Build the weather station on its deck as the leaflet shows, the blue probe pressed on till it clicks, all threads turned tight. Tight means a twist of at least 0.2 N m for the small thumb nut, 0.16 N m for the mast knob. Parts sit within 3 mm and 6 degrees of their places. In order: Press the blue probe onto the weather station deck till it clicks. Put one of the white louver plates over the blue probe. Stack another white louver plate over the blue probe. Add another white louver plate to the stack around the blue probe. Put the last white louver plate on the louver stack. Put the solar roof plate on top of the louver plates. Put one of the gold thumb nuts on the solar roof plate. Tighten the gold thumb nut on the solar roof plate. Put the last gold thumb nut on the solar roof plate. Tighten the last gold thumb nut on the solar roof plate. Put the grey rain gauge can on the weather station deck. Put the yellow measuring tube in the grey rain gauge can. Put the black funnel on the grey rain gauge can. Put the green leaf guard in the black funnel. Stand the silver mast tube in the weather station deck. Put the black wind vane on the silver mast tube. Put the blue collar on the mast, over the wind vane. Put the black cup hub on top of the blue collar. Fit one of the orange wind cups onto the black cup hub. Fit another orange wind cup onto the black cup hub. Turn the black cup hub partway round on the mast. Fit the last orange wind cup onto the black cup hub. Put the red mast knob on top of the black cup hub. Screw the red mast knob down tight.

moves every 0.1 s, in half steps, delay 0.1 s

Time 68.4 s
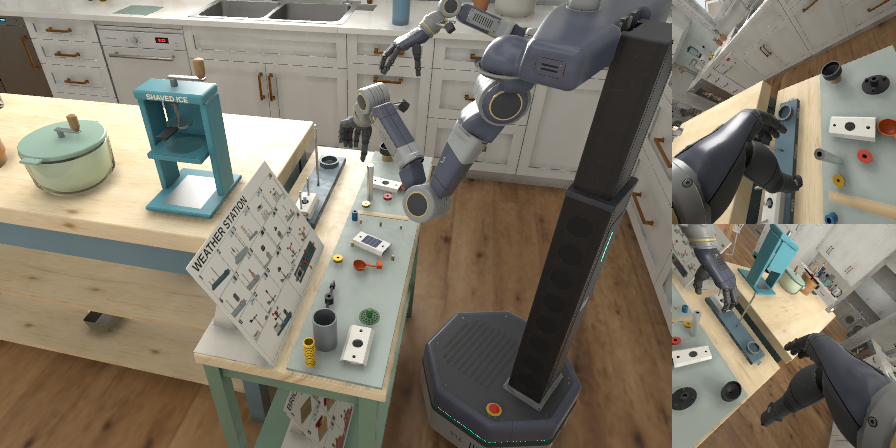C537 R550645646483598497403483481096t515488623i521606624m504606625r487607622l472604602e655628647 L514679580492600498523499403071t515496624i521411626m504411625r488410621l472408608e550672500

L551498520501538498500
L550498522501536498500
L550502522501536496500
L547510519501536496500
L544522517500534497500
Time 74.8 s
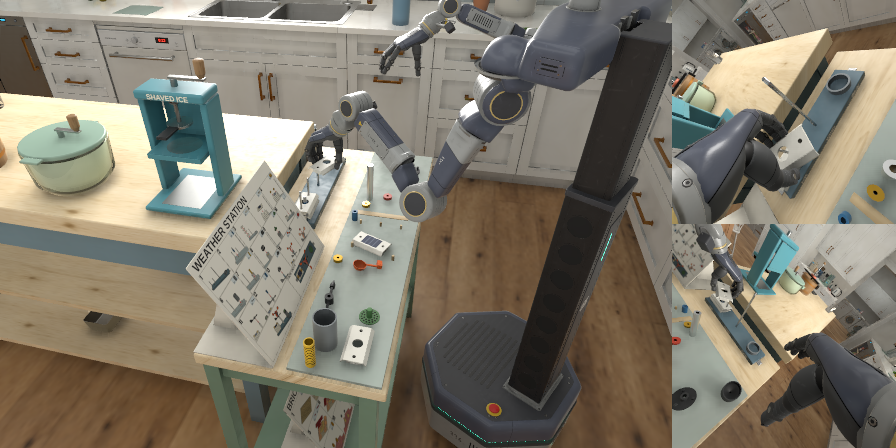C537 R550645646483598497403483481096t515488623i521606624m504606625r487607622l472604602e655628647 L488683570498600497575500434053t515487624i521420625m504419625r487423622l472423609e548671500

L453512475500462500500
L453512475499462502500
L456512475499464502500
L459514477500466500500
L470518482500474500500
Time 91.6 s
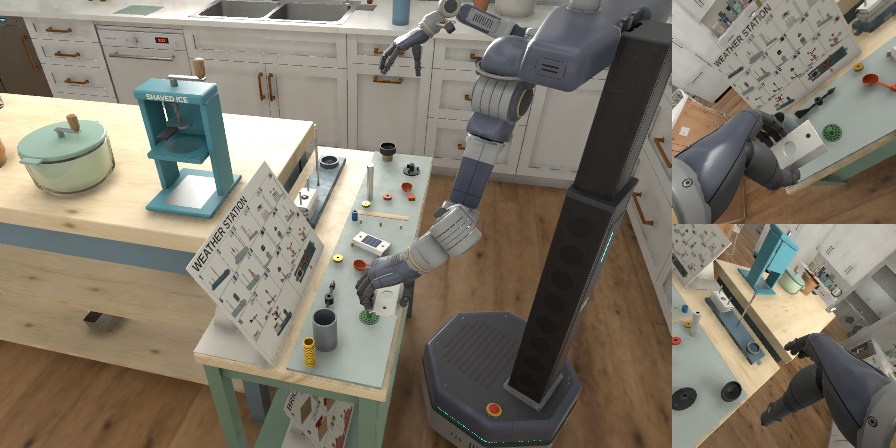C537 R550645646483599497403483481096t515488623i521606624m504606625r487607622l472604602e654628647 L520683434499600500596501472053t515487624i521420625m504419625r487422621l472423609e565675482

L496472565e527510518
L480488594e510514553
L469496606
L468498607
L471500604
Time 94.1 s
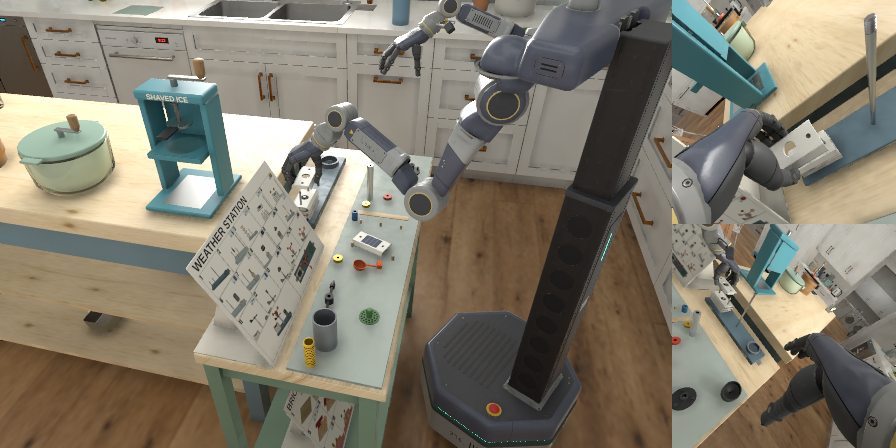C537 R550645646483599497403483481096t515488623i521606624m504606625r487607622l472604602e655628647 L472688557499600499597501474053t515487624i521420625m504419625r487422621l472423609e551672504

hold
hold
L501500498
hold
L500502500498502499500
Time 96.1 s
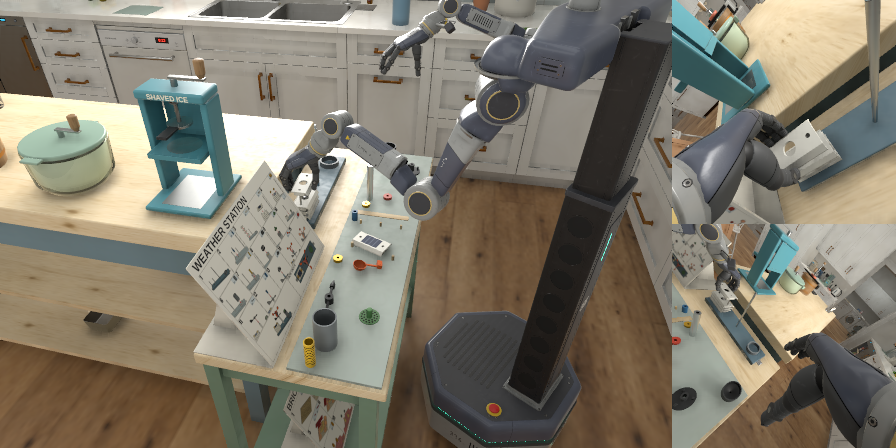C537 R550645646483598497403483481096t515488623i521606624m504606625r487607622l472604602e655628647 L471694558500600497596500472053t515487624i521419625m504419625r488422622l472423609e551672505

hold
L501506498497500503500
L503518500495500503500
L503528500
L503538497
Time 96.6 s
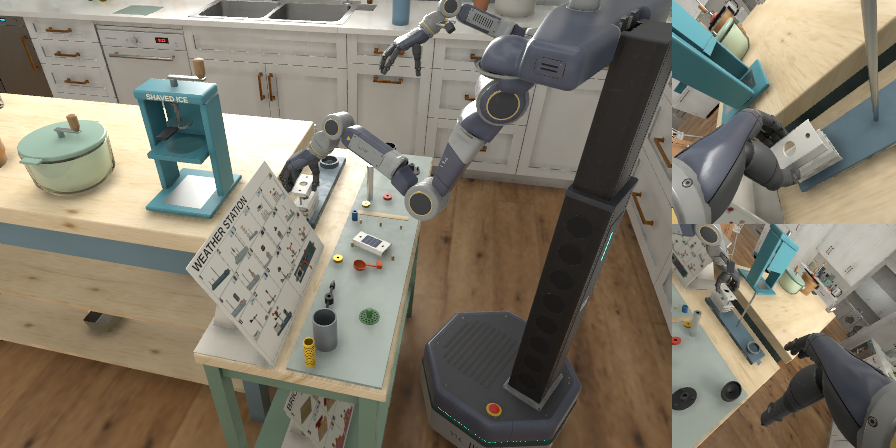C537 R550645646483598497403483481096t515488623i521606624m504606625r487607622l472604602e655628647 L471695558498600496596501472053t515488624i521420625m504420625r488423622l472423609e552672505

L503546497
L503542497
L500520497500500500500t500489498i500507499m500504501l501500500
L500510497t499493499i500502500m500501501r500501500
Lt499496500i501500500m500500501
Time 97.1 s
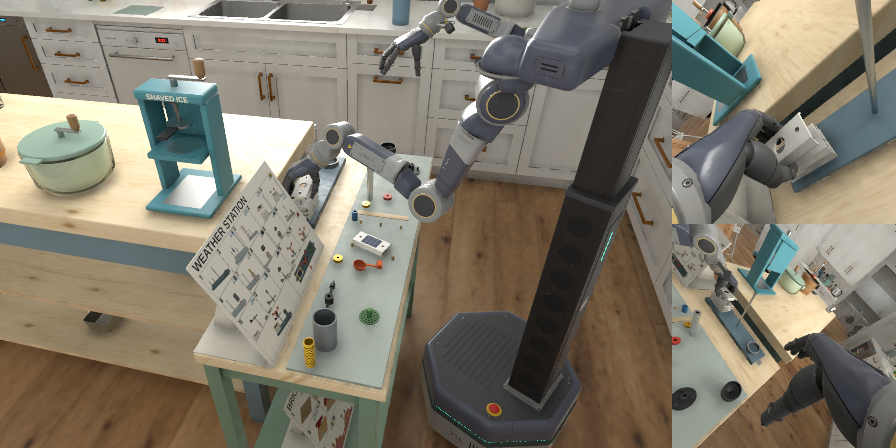C537 R550645646483598497403483481096t515488623i521606624m504606625r487607622l472604602e654628647 L471702558498600495596501472037t516478623i520427625m504425624r488423622l472421609e555674504

Lt499498500i500499500m500498500l501500500
Lt499500500i500499500
Lt500500501
Lm500499500l499500500
Lt500503501i500496501m500496501r500497500l500499500
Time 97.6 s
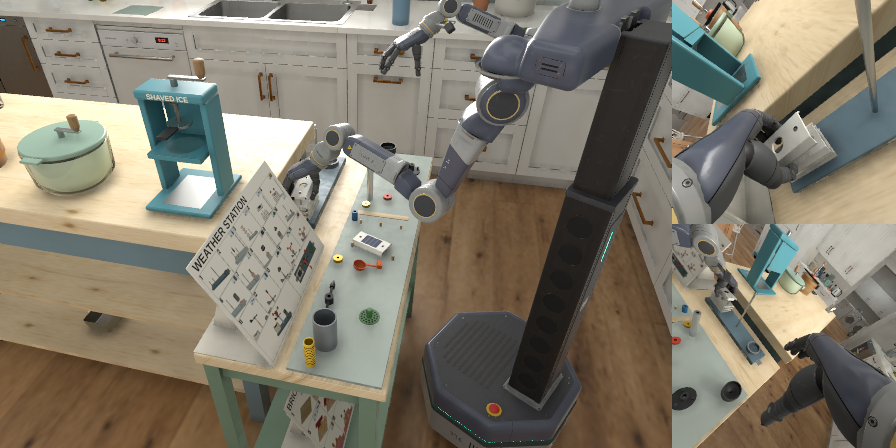C537 R550645646483598497403483481096t515488623i521606624m504606625r487607622l472604602e655628647 L471703558498600495596501472041t515481624i521425625m504424624r488423622l473420609e555674504

Lt500509500i500490501m500490501r500491500l499492500
Lt500514500i500487500m500487501r500487500l500491500
hold
Ll501498499
Li500498500l500498499
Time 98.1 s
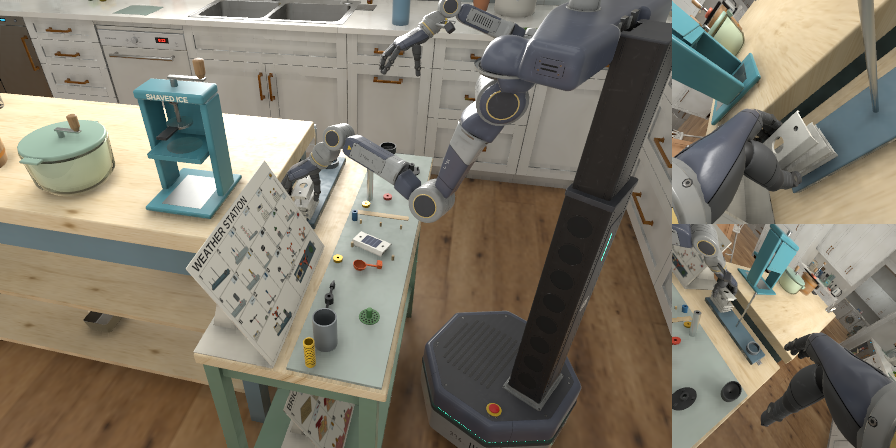C537 R550645646483599497403483481096t515488623i521606624m504606625r487607622l472604602e655628647 L471703558498600495596500472067t515494625i521412625m504412626r488411622l472410609e555674504

hold
hold
hold
L502484501511498496500
L503470505519496493500
L503466505521496491500
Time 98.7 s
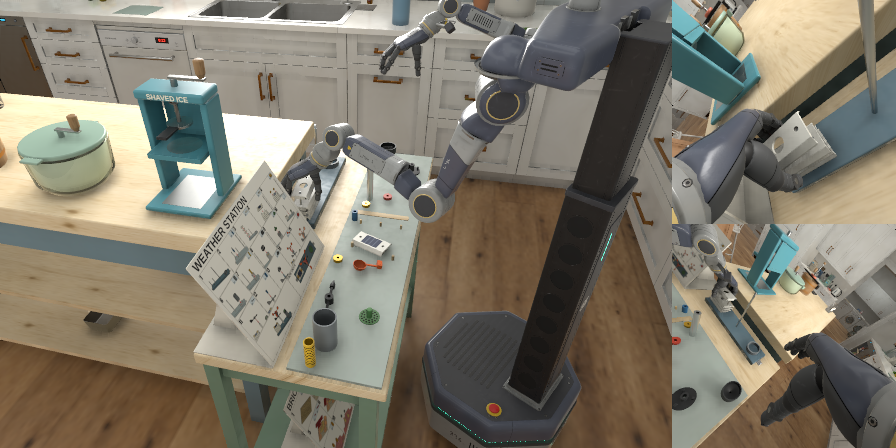C537 R550645646483598497403483481096t515488623i521606624m504606625r487607622l472604602e655628647 L471702559499600498596500473071t515496625i521410625m504410626r488410622l473412610e555674504

L503472505518498492500
L502482501511498496500
hold
hold
hold
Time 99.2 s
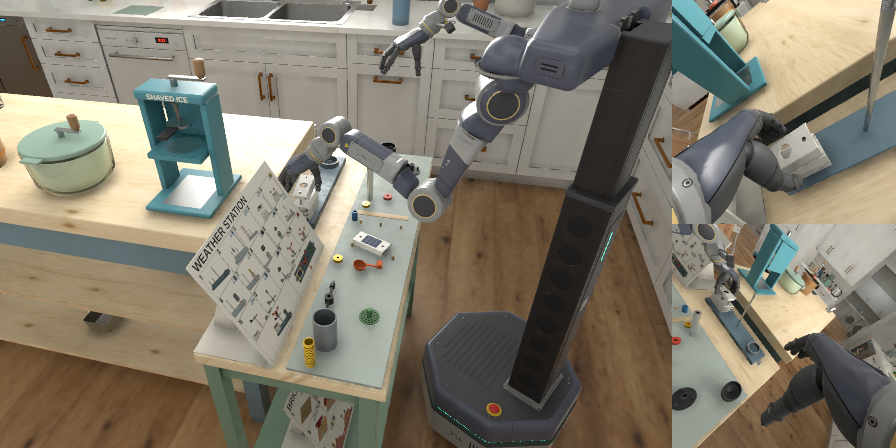C537 R550645646483598497403483481096t515488623i521606624m504606625r487607622l472604602e655628647 L471696560504599511597499475071t515496625i521410625m504410626r488410622l473412610e554673504

hold
Lt500497500i500504500m500504500r500504500l499501500
Lt500489500i500512500m500512500r500512500l499508500
Li500512500m500512500r500512500
Lt500491500i500505500m500505500r500505500
Lt500499500l500502499
Lt501491499i500504500m500502499r500501500
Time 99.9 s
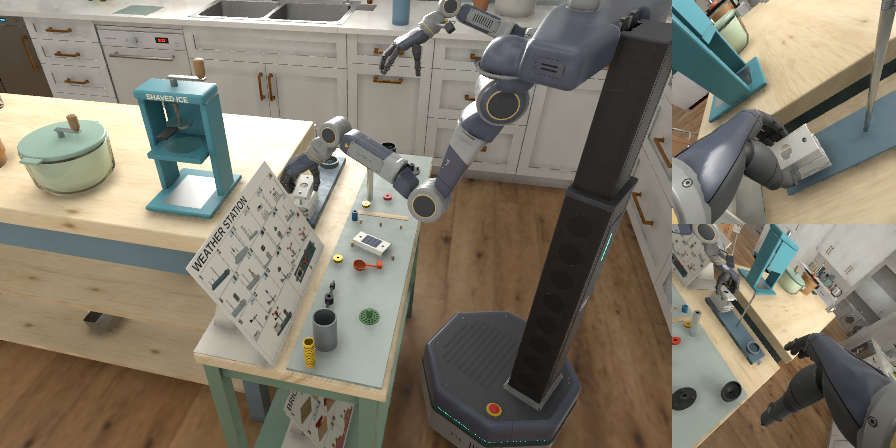C537 R550645646483599497403483481096t515488623i521606624m504606625r487607622l472604602e655628647 L471696560504599510597499475055t515489625i521419626m504419626r488420622l473420610e554673504

L503498500t501484498i500508499m500505498
Lt501482498i500509499r500502500
Lt501481497i500512498m500508498r500503499l500502500
Lm500508499l500503500
hold
Li500511499r500502500
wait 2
L503496500492500503500
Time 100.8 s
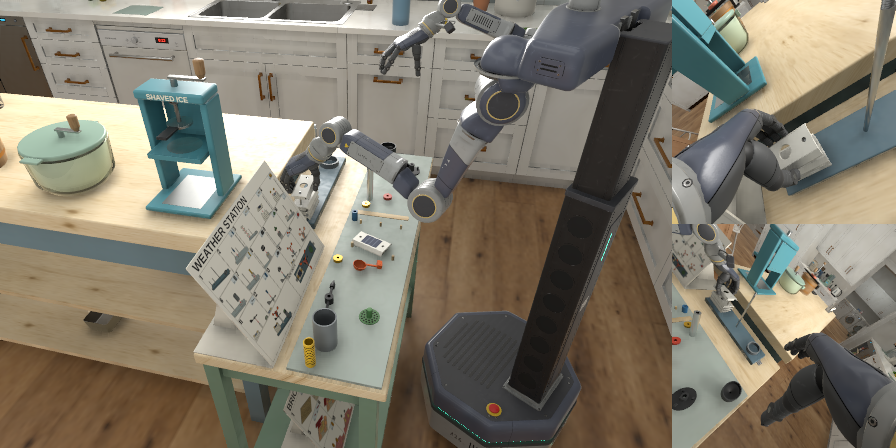C537 R550645646483599497403483481096t515488623i521606624m504606625r487607622l472604602e655628647 L471697560504599510597499475053t515488624i521420625m504420625r488420621l473425609e554673504

L503496503485500508500
L503496503486502507500
L503498500490502505500
L503510500
L501526498
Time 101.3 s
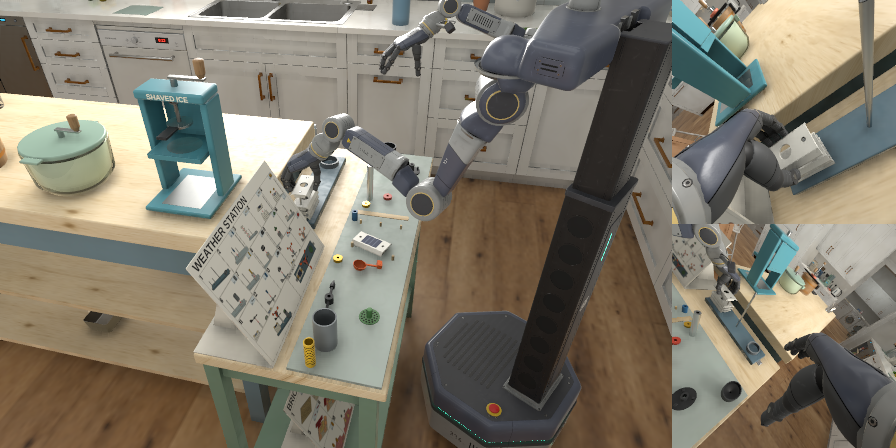C537 R550645646483598497403483481096t515488623i521606624m504606625r487607622l472604602e655628647 L471696561499600501597501474053t515488624i521420625m504420626r488421621l473425609e553673505

L501532498
L501528498
L501518498e501502493
L501508498
L501502498
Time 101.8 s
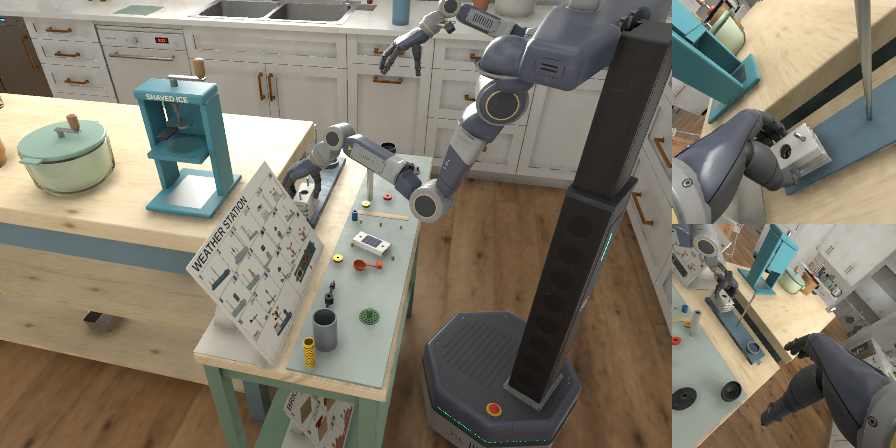C537 R550645646483599497403483481096t515488623i521606624m504606625r487607622l472604602e655628647 L471703561499600500597501474053t515488624i521420625m504420626r488421621l473425609e555674504

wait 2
Lt500490499i500506499m500504499r500501500
Lt501500500i500501500m500501500r500500501
L501500498t500501500i500498500m500498500r500498500l500498500
L503494497t500502500i500497500m500497500r500497500l500497500
L505466494500498500500t500503500i500496500m500496500r500496500l500495500
L511434491500494500500t500507500i500493500m500492500r500491500l500489500
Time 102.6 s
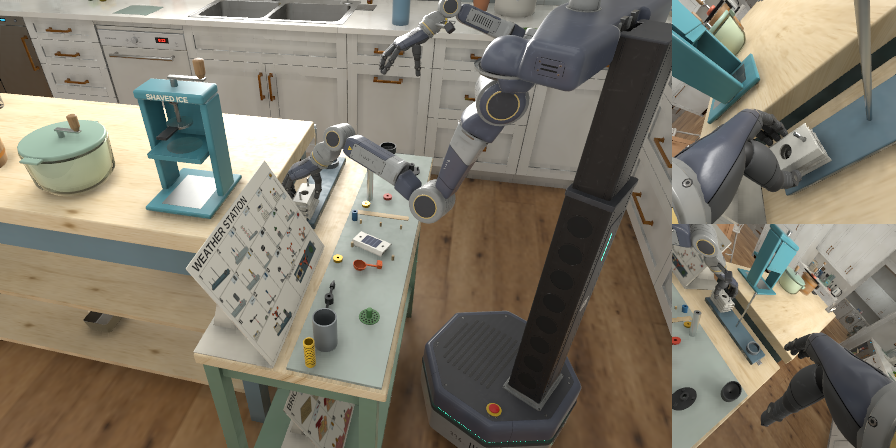C537 R550645646483599497403483481096t515488623i521606624m504606625r487607622l472604602e655628648 L472702560499600500597501474058t515490624i521417625m504417625r488419622l473423609e555674504

L525418480500484500500i500493500l500489500
L539420467500474500500t500504500
L547446461500468500500t500501500r500498500l500497499
L549474458500464500500l500497499
L551492457498462499500
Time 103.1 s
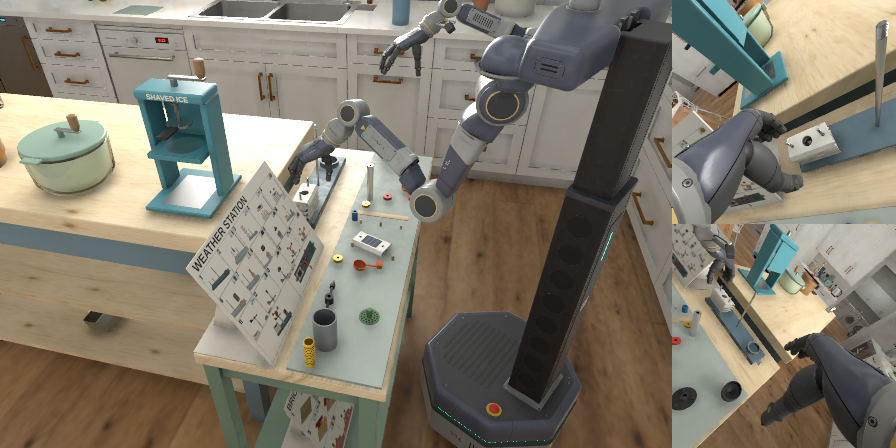C537 R550645646483598497403483481096t515488623i521606624m504606625r487607622l472604602e655628648 L480685553498600501600502495072t515497624i521410625m504410625r488410622l473411609e555674505

L551498457498462499500
L552502455500462500500
L554502456500462500500
L555500455498462499500
L552500455498462499500
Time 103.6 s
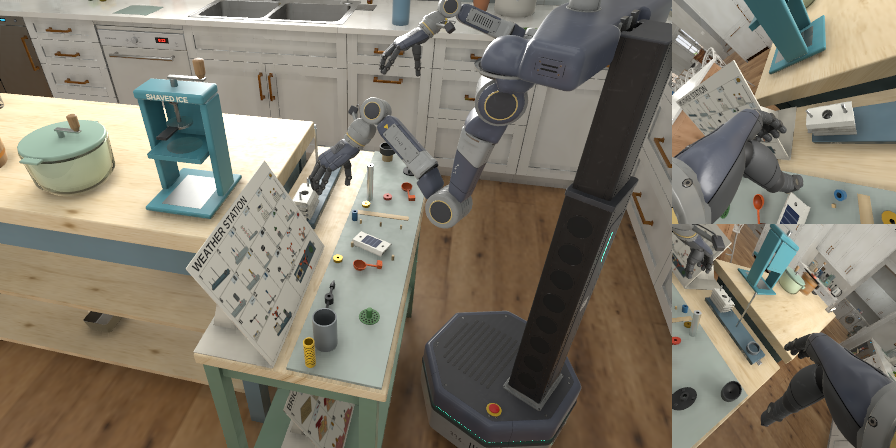C537 R550645646483599497403483481096t515488623i521606624m504606625r487607622l472604602e655628648 L494684542498600500595502531072t515497624i521410625m504410625r487410622l473408608e565678503

L551508457498462499500
L549518458498462499500
L551542457500464500500
L553566454500464500500
L553580454500464500500
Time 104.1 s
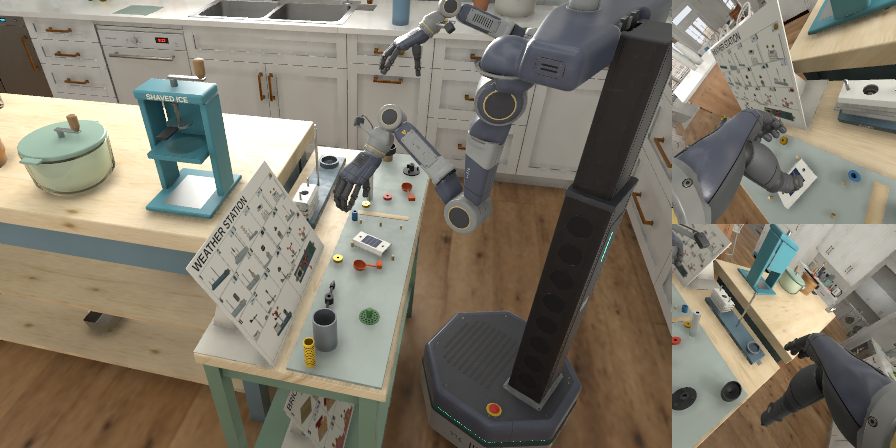C537 R550645646483599497403483481096t515488623i521606624m504606625r487607622l472604602e655628648 L508691530498600499579502562072t515497624i521410625m504410625r487410622l473408608e577680501

L551582457500464500500
L541570464500470500500
L529552475500480500500
L516528487498490499500
hold
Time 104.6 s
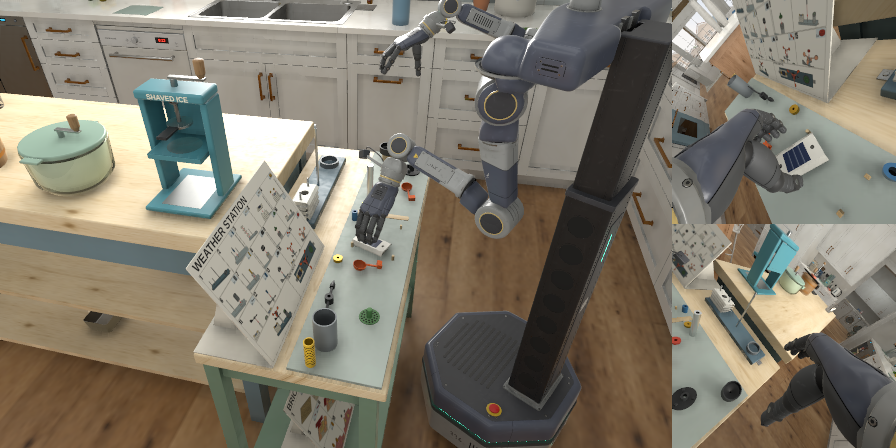C537 R550645646483598497403483481096t515488623i521606624m504606625r487607622l472604602e654628648 L519709521498600499560502580072t515497624i521410625m504410625r487410622l473408608e594679495

hold
hold
L501518498
L503538497
L503544497
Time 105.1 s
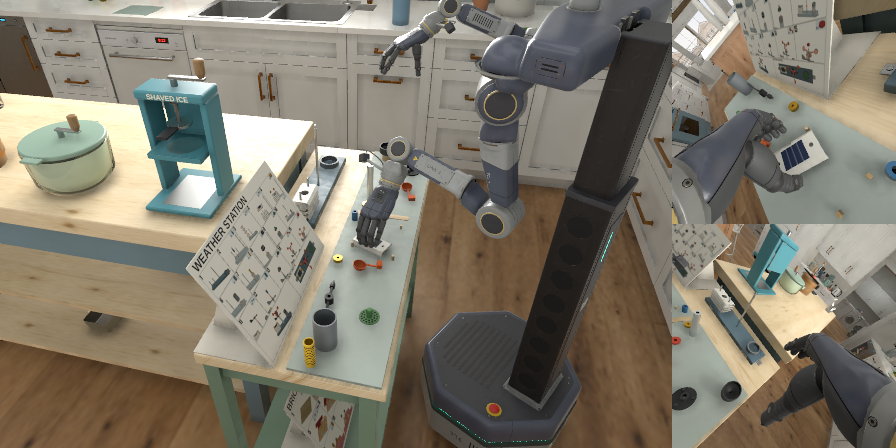C537 R550645646483598497403483481096t515488623i521606624m504606625r487607622l472604602e654628648 L519712521499600498559502580072t515497624i521410625m504410625r487410622l473408608e595679495

L501540498503502500500
L503524500
L501506498500500500500
L501502498
hold
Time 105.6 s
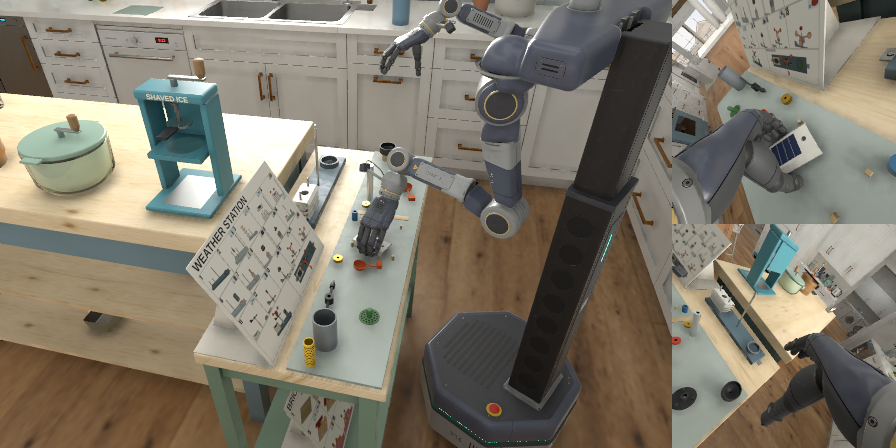C537 R550645646483598497403483481096t515488623i521606624m504606625r487607622l472604602e654628648 L519719521499600499560501580072t515497624i521410625m504410625r487410622l473408608e597679494

Lt500495500i500505500m500504500r500504500l500504501
Lt500487500i500512500m500512500r500512500l500512501
Li500512500l500512501
Lt500496500i500501500m501500500r500505500l500504500
Lt500489500i500503500m500499500r500503500l500501500
Lt501482498i500507499m500501499
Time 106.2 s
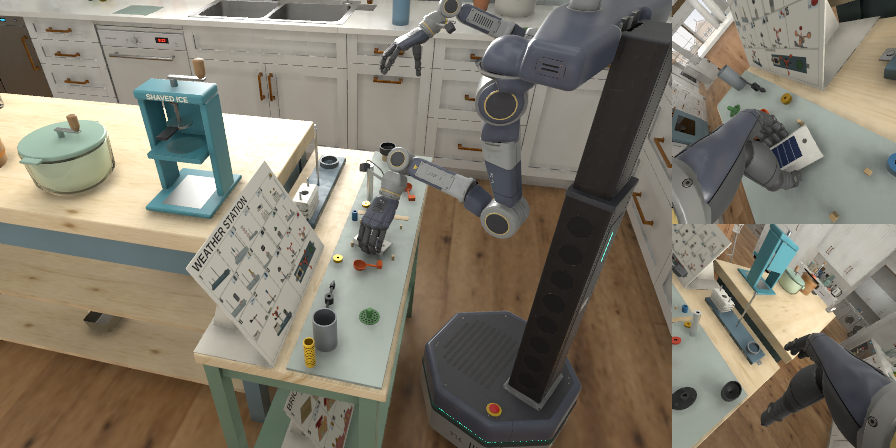C537 R550645646483598497403483481096t515488623i521606624m504606625r487607622l472604602e654628648 L519719521499600500560501580056t515491624i521420625m504419625r488420622l473420609e597679494

Lt501480498i500509499m500504499
Lt501479497i500510499m500505499r500503499l499502500
Li499512499m500505500l499503500
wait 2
L500470503
L496440510499506502500
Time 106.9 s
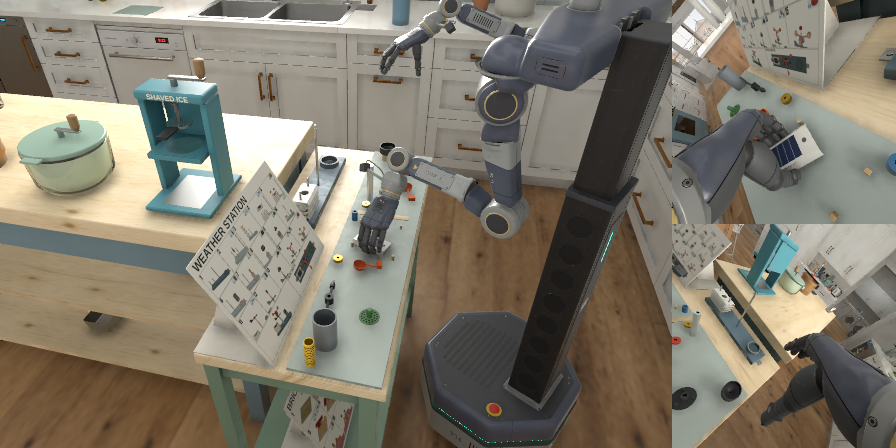C537 R550645646483598497403483481096t515488623i521606624m504606625r487607622l472604602e654628648 L519718521500600499560501580053t515488624i521420626m504419625r487422621l472422609e597679494

L478436523500520500500
L457448534500530500500
L448454539500536500500
L446456541500538500500
L448456539500538500500
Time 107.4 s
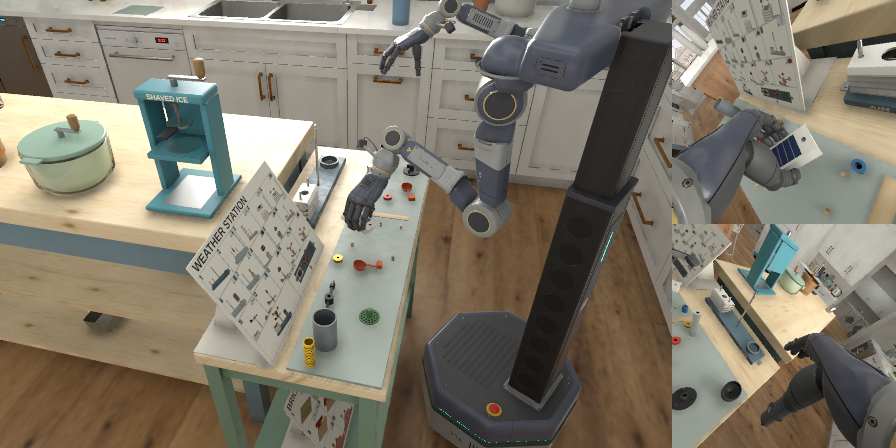C537 R550645646483598497403483481096t515488623i521606624m504606625r487607622l472604602e654628648 L510703530499600499577501564053t515487624i521420626m504419625r487422621l472422609e588680497

L448456539502538501500
L448456539502538501500e441494513
L448456539500538500500
L446456538500536500500
L448456539502536501500
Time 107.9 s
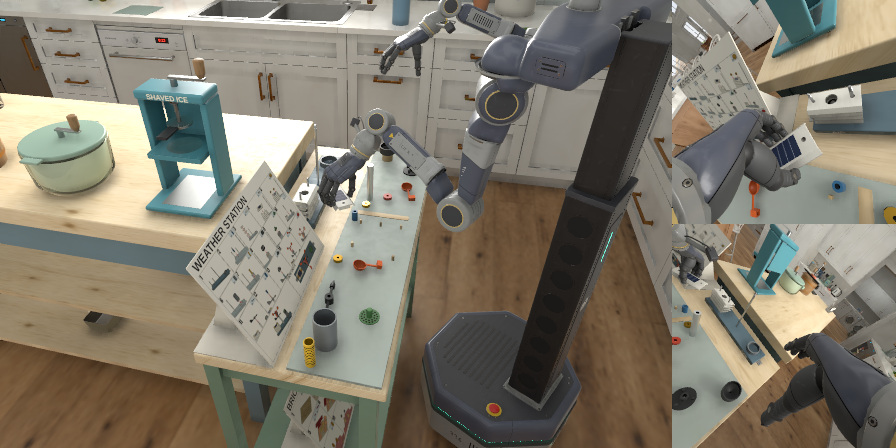C537 R550645646483598497403483481096t515488623i521606624m504606625r487607622l472604602e655628647 L495691541499600499595501532053t515487624i521420626m504419625r487422621l472422609e572679501

L449456541502538501500
L449460541502538501500
L448476539502538501500
L448492539502538501500
L449514538502536501500t499480497i500512498r500502500
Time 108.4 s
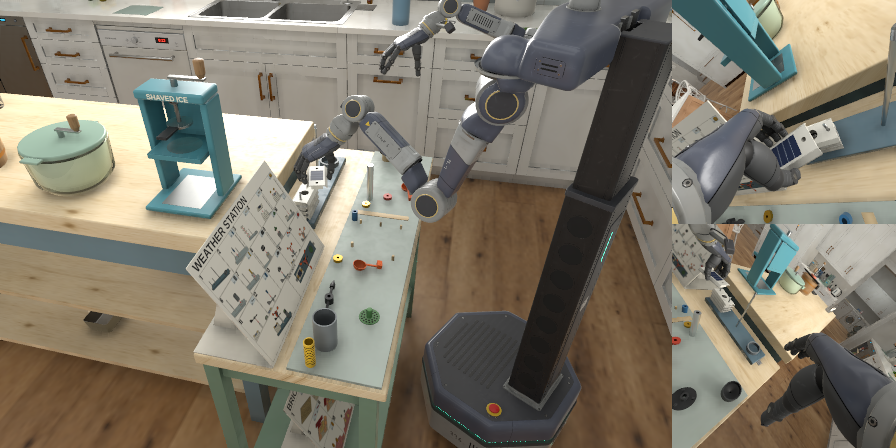C537 R550645646483598497403483481096t515488623i521606624m504606625r487607622l472604602e655628647 L480682553499600500600501497053t515487624i521420626m504419625r487422621l472422609e556674505

L453530536502532501500
L468536525500522500500
L484534513500512500500
L496522505502506501500
hold
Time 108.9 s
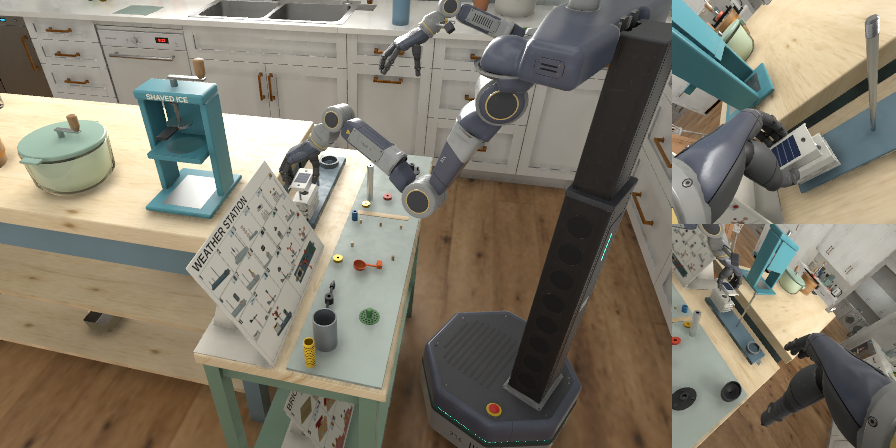C537 R550645646483599497403483481096t515488623i521606624m504606625r487607622l472604602e655628647 L471690560499600500597501475053t514487624i521420625m504419625r487422621l472423609e550672506

hold
Lt502481498m500506499
hold
L503500503496498502500
L505500504492498503500
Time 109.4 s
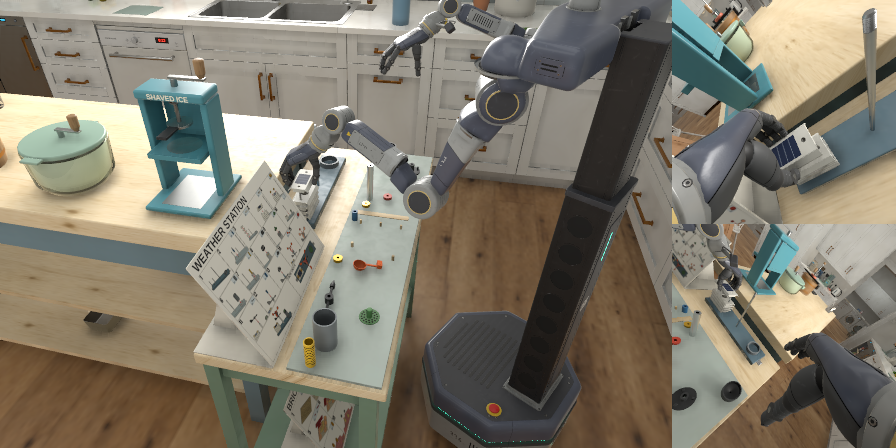C537 R550645646483598497403483481096t515488623i521606624m504606625r487607622l472604602e655628647 L471690560499600500597501475053t515488624i521420625m504419625r487422621l472422609e551672506

hold
L503498500
L501498498500498500500
hold
hold
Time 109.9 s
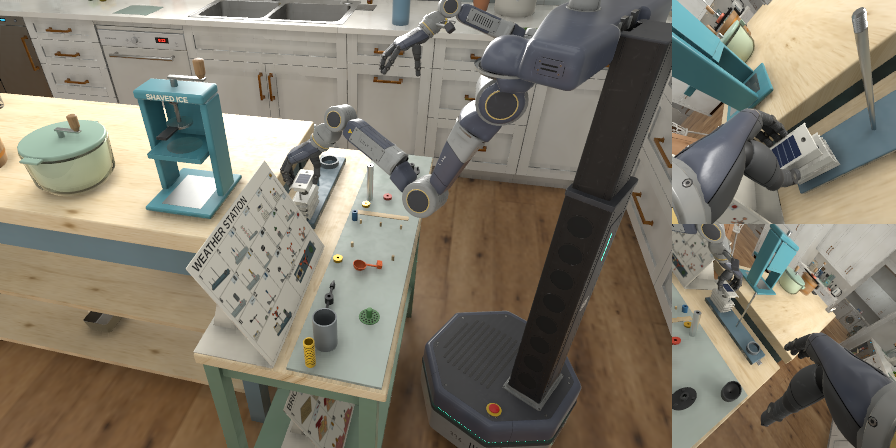C537 R550645646483598497403483481096t515488623i521606624m504606625r487607622l472604602e655628647 L471691561497600497597502476053t515488625i521420625m504420625r487422621l472423609e551672507

hold
hold
L503500500
L504502498
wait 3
L498498499498502499500t500480497m501505498
L498498499498504499500
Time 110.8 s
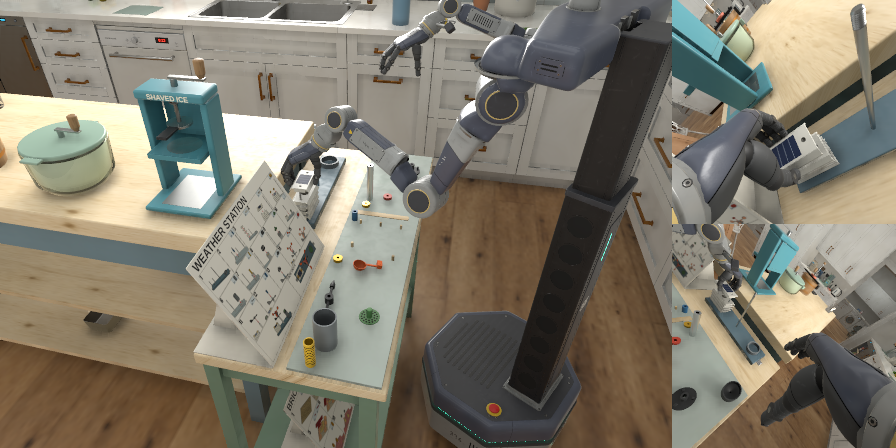C537 R550645646483598497403483481096t515488623i521606624m504606625r487607622l472604602e655628647 L472691561498600497597502476053t515488625i521420625m504420625r487422621l472423609e551672507

L501500498
L503502497
L501504498
L501504498
L501504498
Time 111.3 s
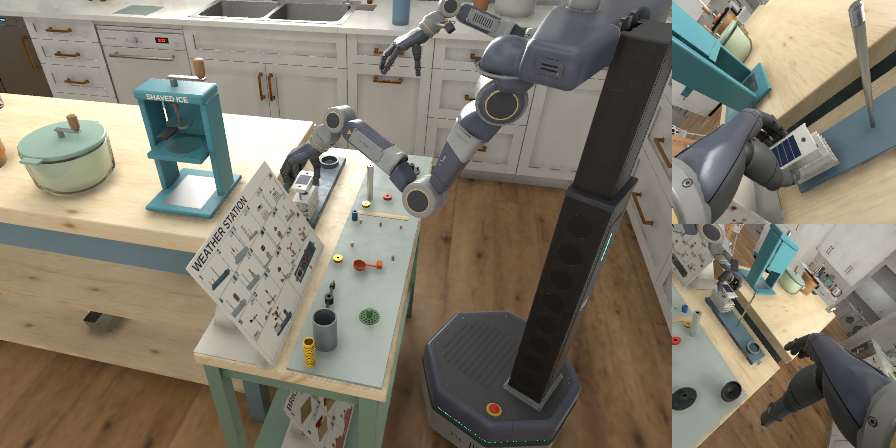C537 R550645646483598497403483481096t515488623i521606624m504606625r487607622l472604602e655628647 L471692561498600496597501474053t515488624i521420625m504420625r487422621l472422609e551672507

L501504498
L501506498
L501508498
hold
hold
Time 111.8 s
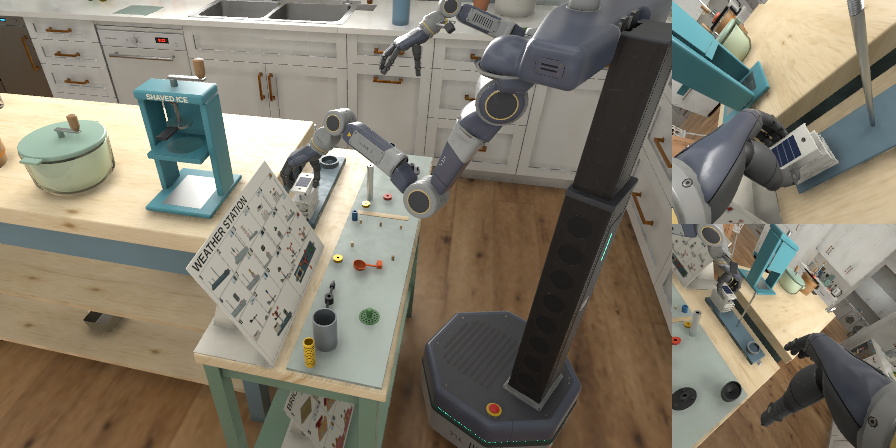C537 R550645646483598497403483481096t515488623i521606624m504606625r487607622l472604602e655628647 L471694561498600496597501474053t515488624i521420625m504420625r487422621l472422609e552672506

hold
hold
L501508498500500497500
L501518498
L498522499498498499500
L501520498
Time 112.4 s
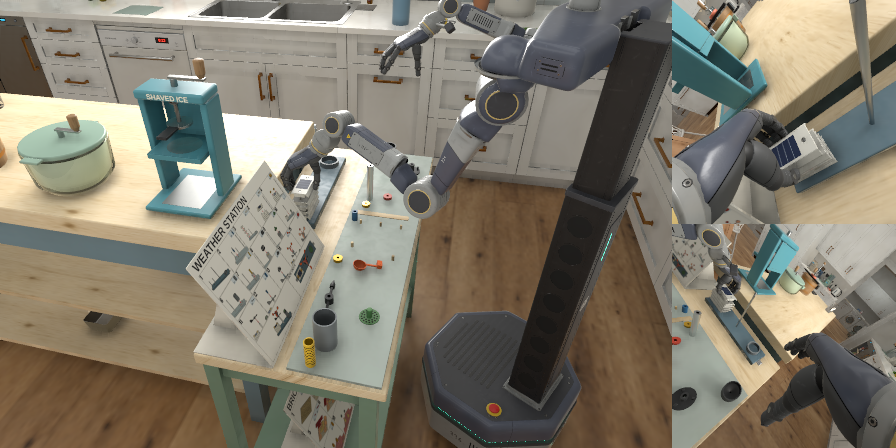C537 R550645646483598497403483481096t515488623i521606624m504606625r487607622l472604602e655628647 L471696561499600496597499474053t515488624i521420625m504420625r487422621l472422609e552672506

L501514498500500500500
L501510498
hold
Lt502480497i500511499m499505499r500501501
hold
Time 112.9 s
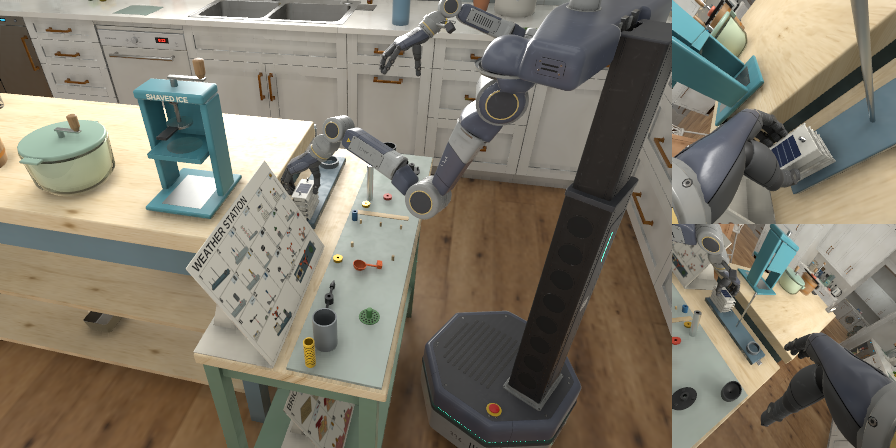C537 R550645646483598497403483481096t515488623i521606624m504606625r487607622l472604602e655628647 L471699561499600496597500475053t515488624i521420625m504420624r487422621l472423609e553673506

hold
Lt501490499i500506500m500502500r500501500
L501504498501502498500t499500500i499500500m501500500r500500499
Lt500501500i500499500m501498500r500498500l500498500e494498495
L503498497498498499500t500502500i500497500m500497500r500497500l500497500
L503470497t500503500i500496500m500496500r500496500l500495500
L501442498500500500500t500505500i500494500m500495500r500492500l500490500
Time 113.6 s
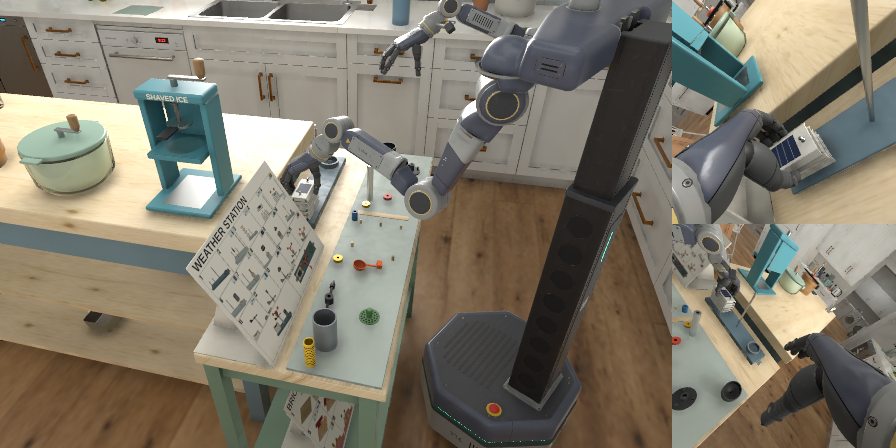C537 R550645646483598497403483481096t515488623i521606624m504606625r487607622l472604602e655628647 L471699561500600495597499475057t515490624i521418625m504418625r487420622l472421609e552672506

L501432498t500504500
L501442498t500502500
L501464498m500499501l501499500
Lt500499500
hold
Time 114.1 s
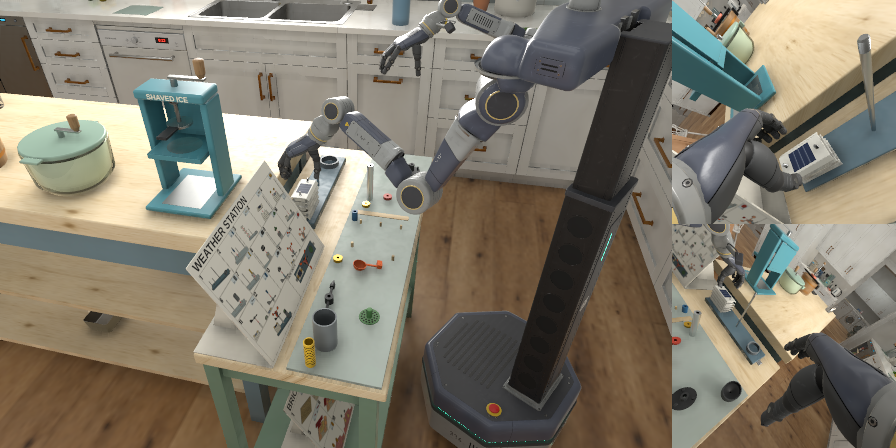C537 R550645646483598497403483481096t515488623i521606624m504606625r487607622l472604602e655628647 L471686561500600495597499475067t515495624i521413625m504413625r487412622l472411609e547670507

hold
Lt501500500i500499500
Lt500504501i501495501m500497500r500507499l500501500
Lt500511500i502488500m501491500r501528490l502519501
Lt500515499i502485499m502485500r502545466l505542489
Lt500513498i502489499m502485500r502537453l506547466
Li501494498r502518462l503527454
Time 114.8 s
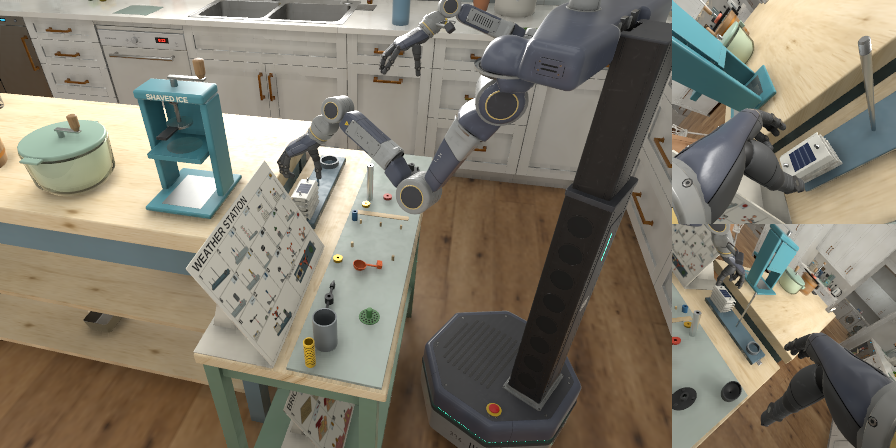C537 R550645646483598497403483481096t515488623i521606624m504606625r487607622l472604602e655628647 L471685561500600495597499475088t515504625i523400626m505403626r488443609l475433609e547670507

Lr501503482l501508466
hold
Lr500500495l501499494
L517502493t500488501i500506500m500508500r500499495
L544506485t500485501i500509500m500512500
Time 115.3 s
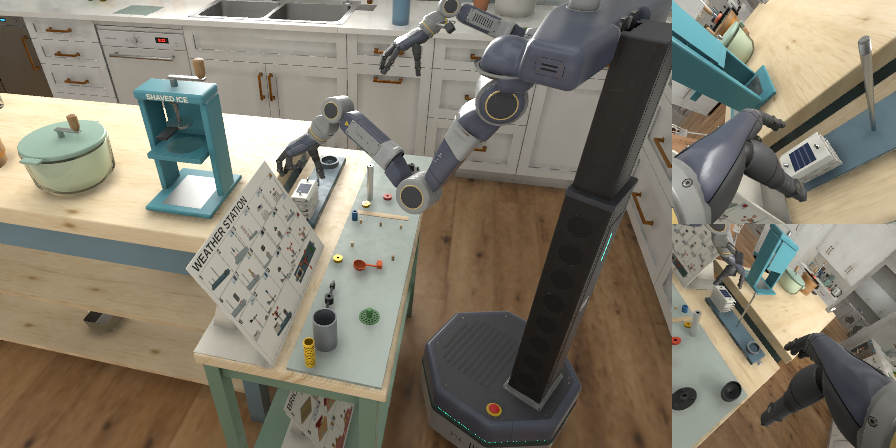C537 R550645646483598497403483481096t515488623i521606624m504606625r487607622l472604602e655628647 L471685560500600495597499475096t515512623i523398626m506394626r490460570l479461562e547670507

L571512476503500500500t500486501i500509500m500511500
L587514470t500489500i500509500m500511500
L593520475t500488500i500510500m500511500
L594530489t500489500i500509500m500511500
L588540508501502498500t500489500i500509500m500512500
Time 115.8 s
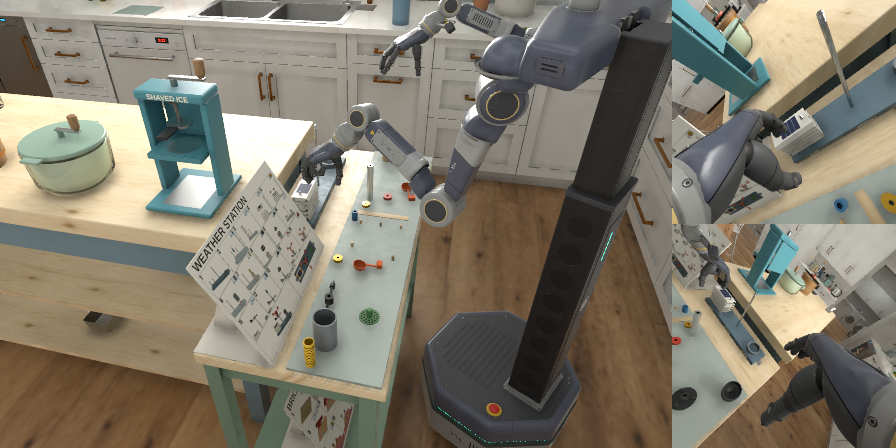C537 R550645646483598497403483481096t515488623i521606624m504606625r487607622l472604602e655628647 L490689555499600497597500475064t515491625i523413626m506412626r490460566l479461560e564677502

L579550528503502500500t500492500i500510500m500512500
L570556542503500500500t500501499i500500499m500501499
L569558546504500498500t501494499i500504499m500504499r500500499l500500499
L563552541t500501500m500502500r500501500l500501500
L549540532t501493499i500507499m500506499r500500499l500500499
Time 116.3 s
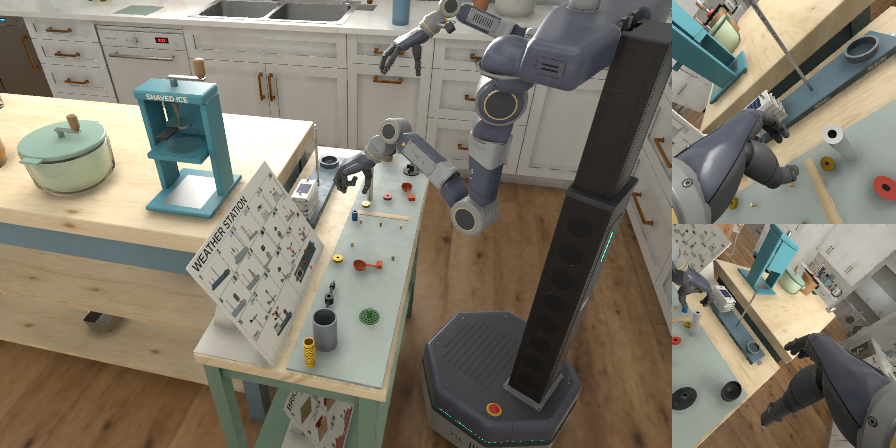C537 R550645646483598497403483481096t515488623i521606624m504606625r487607622l472604602e655628647 L511703563500600499597500474044t515481624i523422625m506423625r490460566l479460560e582680498

L531524519t500500501i500502500m500502500r500500501l500500501
L515510507t500496500m500502500r500499500l501500500
L503502500t500490498i500504500m500505499r500500498l500500498
Lt500501500i500501500m500499500r500500499l500501500
Lr500500501l500500501
